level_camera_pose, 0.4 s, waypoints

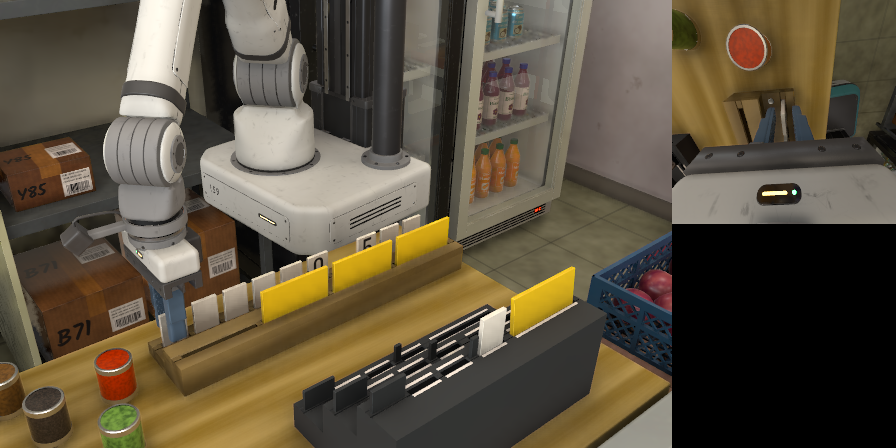R -203 513 681, 0 100 -1, -60 0 80, 24. Base. Camera 558, 0 49 87, 100 1 0
R449628420500600499440500580024 B500500500

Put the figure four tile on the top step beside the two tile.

R449628420500600499440501580000
